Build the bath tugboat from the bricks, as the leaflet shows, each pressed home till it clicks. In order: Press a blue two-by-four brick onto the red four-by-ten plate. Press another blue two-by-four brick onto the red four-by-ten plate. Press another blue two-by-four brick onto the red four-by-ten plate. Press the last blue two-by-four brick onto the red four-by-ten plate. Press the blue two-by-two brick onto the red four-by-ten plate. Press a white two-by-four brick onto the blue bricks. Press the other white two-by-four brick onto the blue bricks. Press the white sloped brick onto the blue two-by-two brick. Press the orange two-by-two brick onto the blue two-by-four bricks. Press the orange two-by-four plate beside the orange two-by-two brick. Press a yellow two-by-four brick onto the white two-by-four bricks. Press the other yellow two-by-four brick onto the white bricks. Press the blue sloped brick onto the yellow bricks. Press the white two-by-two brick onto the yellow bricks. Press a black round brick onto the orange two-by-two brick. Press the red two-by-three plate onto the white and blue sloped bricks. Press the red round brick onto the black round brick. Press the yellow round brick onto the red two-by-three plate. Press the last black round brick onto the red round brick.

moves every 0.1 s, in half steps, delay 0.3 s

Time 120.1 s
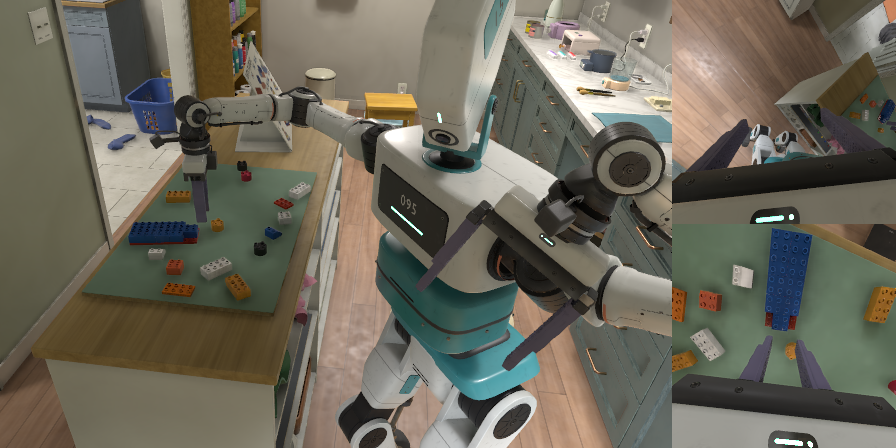C532 R424677533500600500490500599041e484621578 L545615376457590506426461555128e634596352

hold
hold
hold
R514500512500504500540
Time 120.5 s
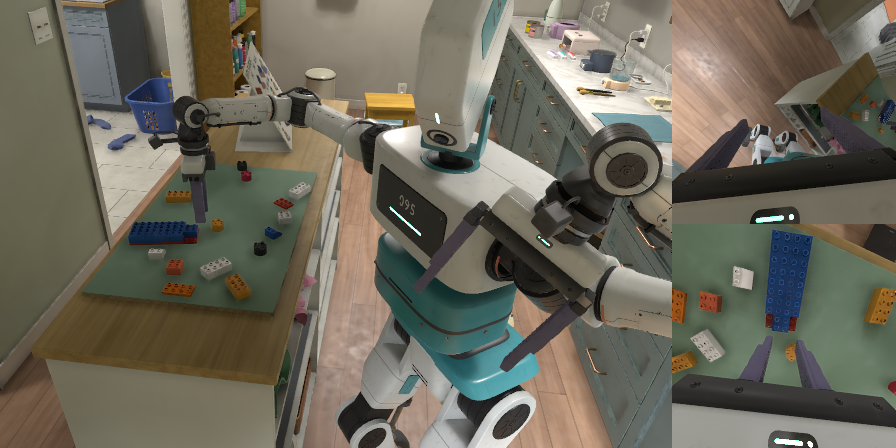C532 R424677533500600500490500599041e483621577 L545615376457590507426461555128e633596352

R530500528500510500500
R547500547500516500500
R560502561500520500500
R569502569498524499500
R570502571498524499500
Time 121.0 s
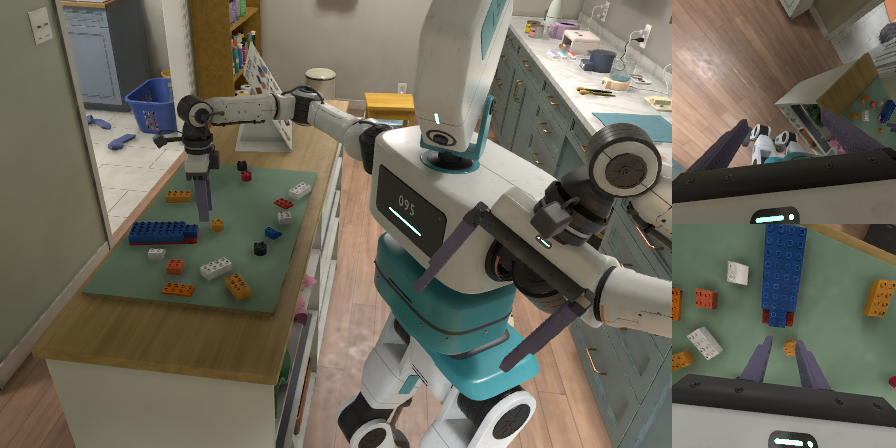C532 R427677536500600500493500600041e487620580 L545615376457590507426461555128e633596352

R570502571500524500500e596476529
R571504570500524500500e594482521
R571504570501524498500
R570502571501524498500
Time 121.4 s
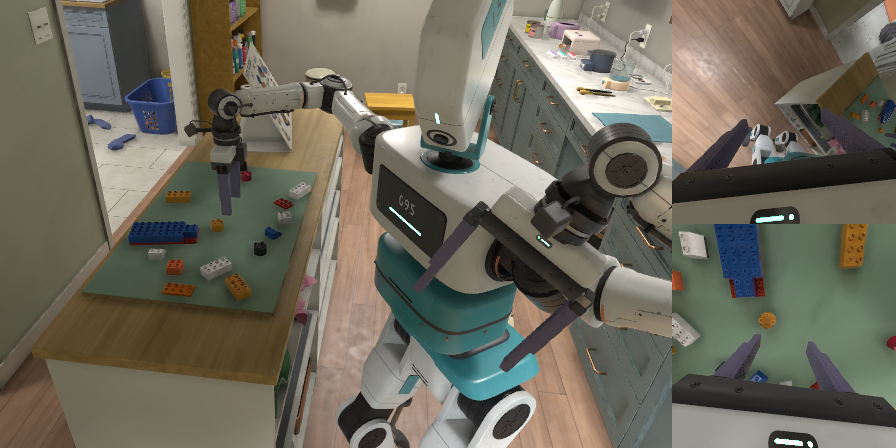C532 R442677550500600500510500599081e506614589 L545615376457590507426461555128e633596352

R572502572500524500500
R571502570498524499500e595488494
R571502570501524498500e587496489
R567504568501524498500
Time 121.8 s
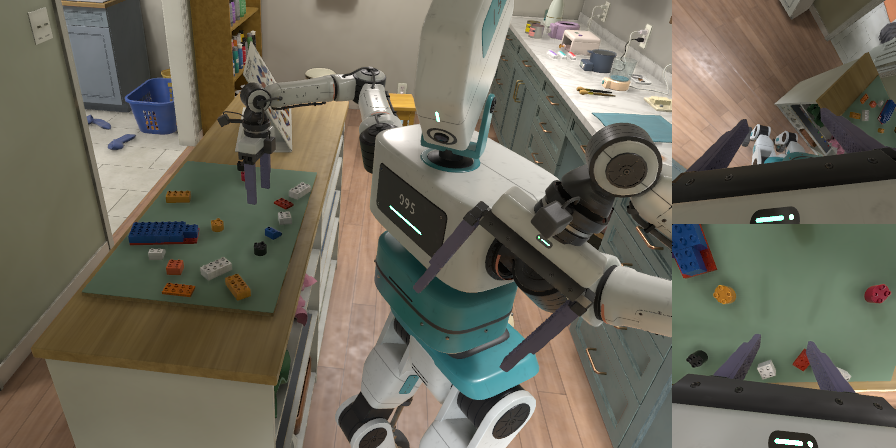C532 R457678566500600500529500596081e528609592 L545615376457590507426461555128e633596351

R558504560500520500500
R548506550501516498500
R534510533501512498500
R520512521
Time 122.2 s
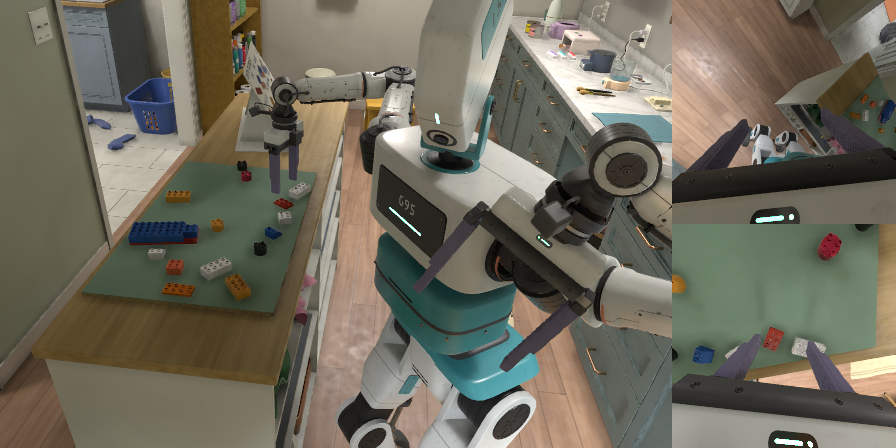C532 R473679582499600500546500589081e548607590 L545615376457590507426461555128e633596352

R509508509500502500500
hold
hold
hold
